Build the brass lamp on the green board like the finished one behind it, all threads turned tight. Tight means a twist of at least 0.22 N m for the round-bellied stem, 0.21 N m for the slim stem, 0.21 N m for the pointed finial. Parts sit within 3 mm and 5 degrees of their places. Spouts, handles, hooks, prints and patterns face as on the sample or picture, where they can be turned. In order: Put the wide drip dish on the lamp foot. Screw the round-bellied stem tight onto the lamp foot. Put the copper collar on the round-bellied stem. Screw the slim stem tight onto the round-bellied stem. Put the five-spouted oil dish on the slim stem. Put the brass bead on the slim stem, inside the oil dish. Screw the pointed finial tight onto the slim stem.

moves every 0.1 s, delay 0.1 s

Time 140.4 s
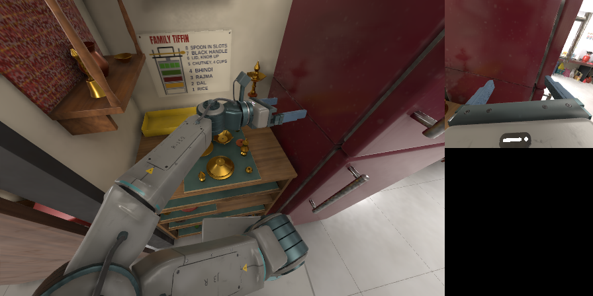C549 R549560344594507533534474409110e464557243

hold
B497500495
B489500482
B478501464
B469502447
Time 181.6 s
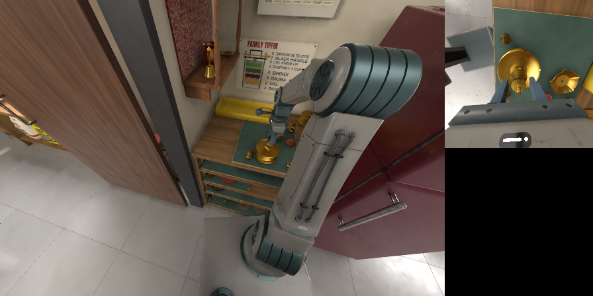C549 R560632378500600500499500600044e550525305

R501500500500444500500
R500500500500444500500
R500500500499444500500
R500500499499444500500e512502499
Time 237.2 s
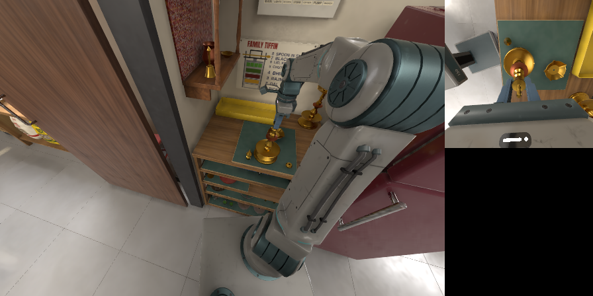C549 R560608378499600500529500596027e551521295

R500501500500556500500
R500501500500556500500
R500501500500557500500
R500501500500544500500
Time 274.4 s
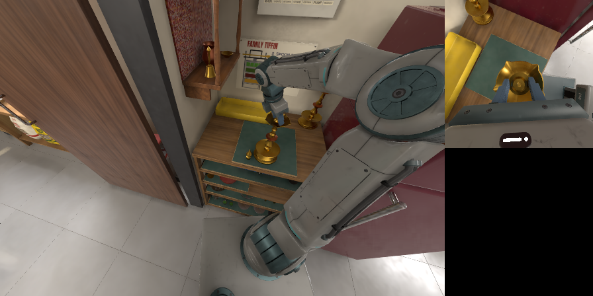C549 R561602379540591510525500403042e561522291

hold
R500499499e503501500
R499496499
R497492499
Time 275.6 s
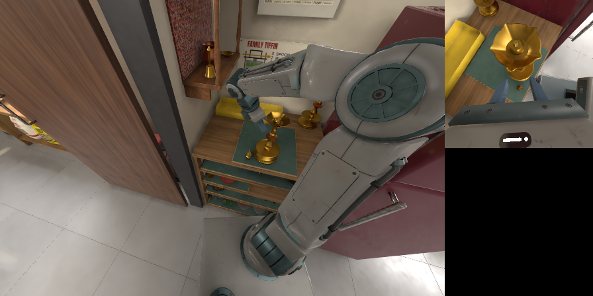C549 R541607372547587516532500405046e552520291

R473546493502496496500e504514539
R478548495502496495503e500517543
R484549497502496495500e498521544
R491548499501496496500e497523543
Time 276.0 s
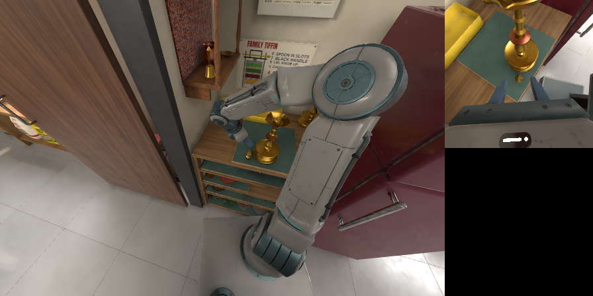C549 R530627369553582521537500407049e553526307

R499541501501497497500e498521536
R503532502501498498500e499517527
R504521502
R504511502500499499500
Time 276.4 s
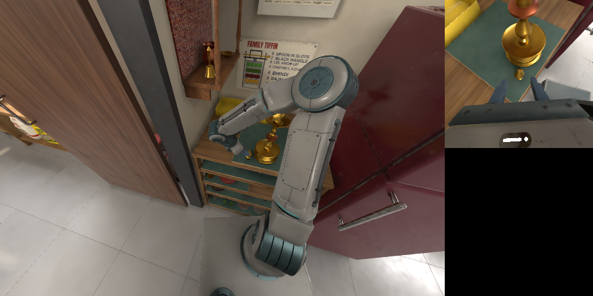C549 R529644369555580524541499409049e552535323

hold
hold
hold
hold
R503504501
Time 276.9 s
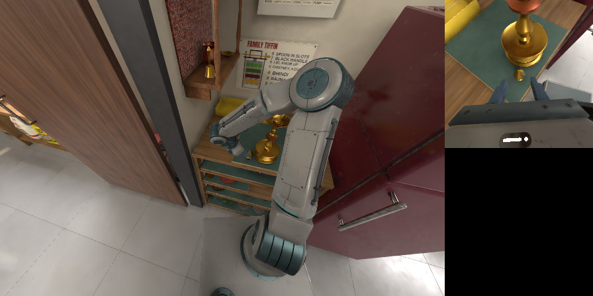C549 R530646370556579525541499409049e552537325

R507509502
R511515504
R514519506
R513519506
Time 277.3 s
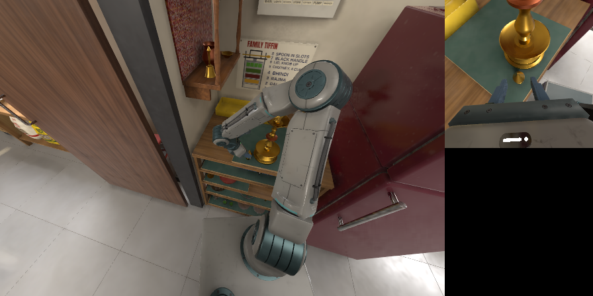C549 R533650371556579525541499409049e553539327

R511515505
R507510503
R504506502
R502502501
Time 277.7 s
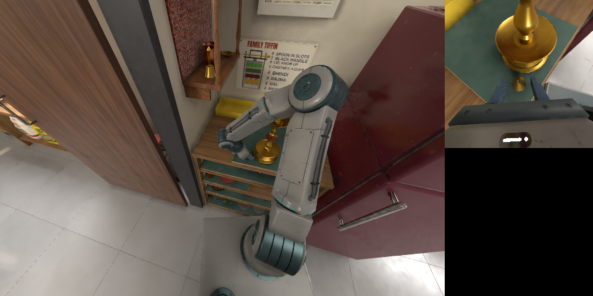C549 R537656373556579525541499409049e555543331

hold
R500500500500500500460
R500500500500500500460
R500500500500500500460
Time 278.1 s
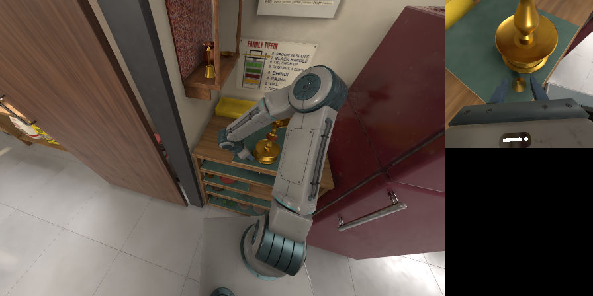C549 R538657373556579525542499409032e555543331

R500500500500500500490
R500500500500500500490
R500500500500500500490
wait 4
R500495500
R500489502500499501500e504494491
R499478506499495501500e506487483
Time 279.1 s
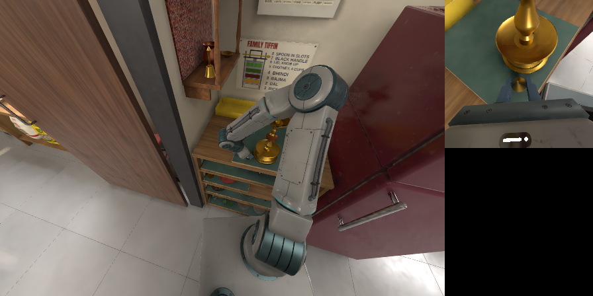C549 R538656373556579525542499409029e555542331

R498467510498492502500e505481474
R498457514498488502500e505476465
R498451517498485503500e505475460
R498448519498483503500e504476459
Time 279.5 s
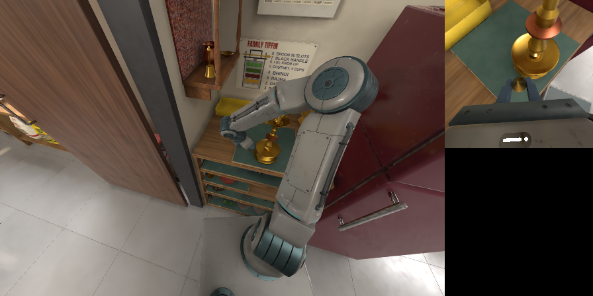C549 R537640378549582530554498416029e558535320

R499448520499483502500e503480460
R500448519499482502500e502484461
R502447518499482501500e502486463
R505446516500482501500e503488466
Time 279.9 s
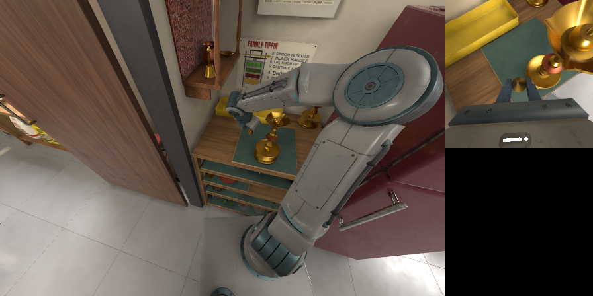C549 R536617387536584540574500433029e560526303

R507447513501482501500e508492468
R512448509502482500500e515496470
R517451505502482499500e525502472
R524459497502482499500e538508472
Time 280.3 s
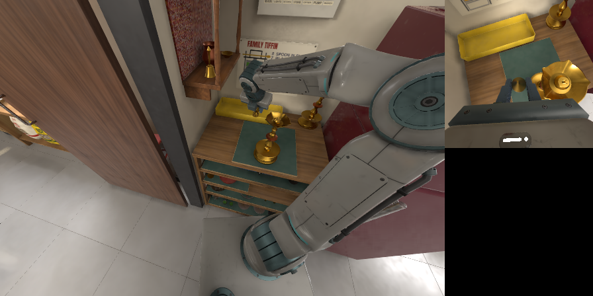C549 R540595392523584550589502455029e564522289

R530468488503483499500
R535481480504484499500
R534494476504485499500
R527506478503488499500
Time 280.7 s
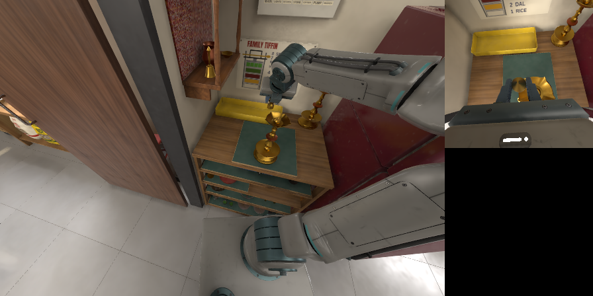C549 R553583386511581558598502479029e583528276

R518512483502491498500
R509511491501495499500
R503508497500498500500
hold
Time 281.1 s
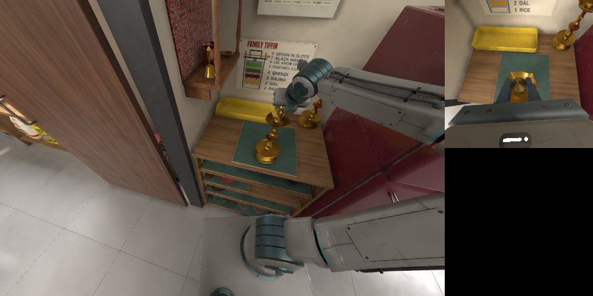C549 R560587380505579562600501490029e597537266

hold
R500500499
hold
hold
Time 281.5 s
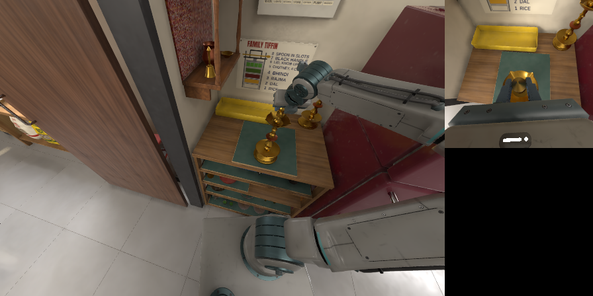C549 R560588380505579561600501491029e597537266

R500499500
hold
R500500500
R500501500
R500502500
R500502499
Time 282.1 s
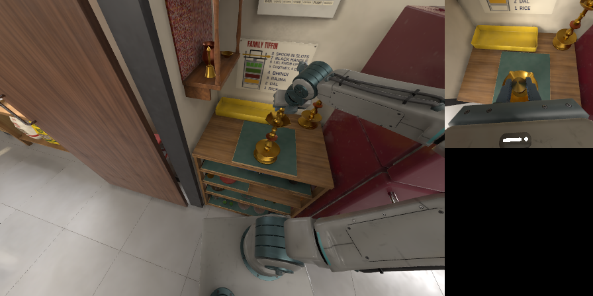C549 R560588380505579561600501490029e597537266

R500502499
R500503500
R500504500
R500504500
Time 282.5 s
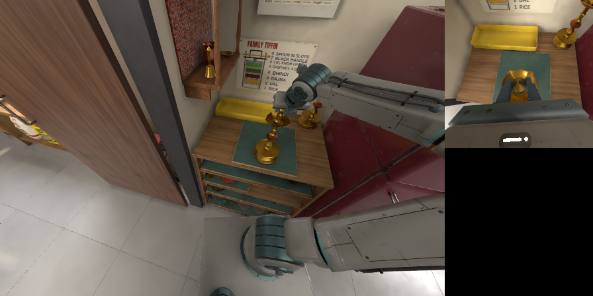C549 R560590380505579561600501490029e597537266

R500504500
R500504500
hold
hold
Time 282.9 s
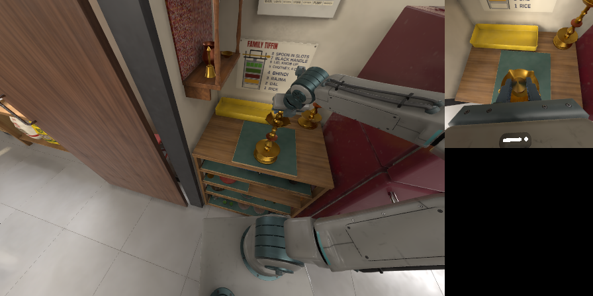C549 R560591380505579561600501491029e597537266

R501502500500500500515
hold
hold
hold
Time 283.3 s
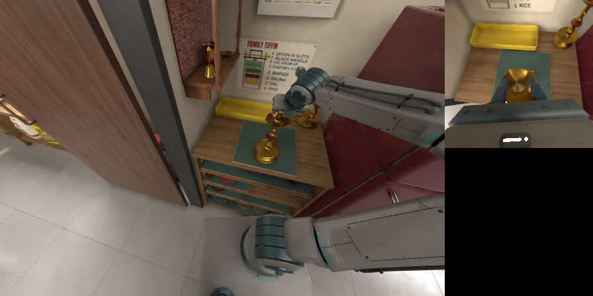C549 R561592380505579561600501491044e597537266

R499499500
R499496498
R500492496
R500487494499500500500
R499483493497500500500
